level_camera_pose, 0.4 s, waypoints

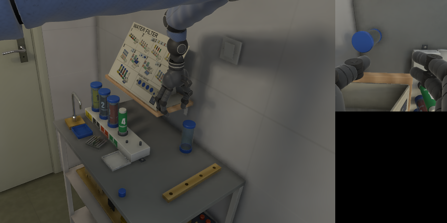R 76 574 1009, 5 100 3, -82 6 -57, 71, tips 0 -48 177, 15 45 178, -15 46 178. Base. Camera 814, 4 51 86, 100 -8 0
R519643502505600503418506443071t500500500i500500500m500500500 B500500500

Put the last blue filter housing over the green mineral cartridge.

R532650507504600506451507413071t500499500
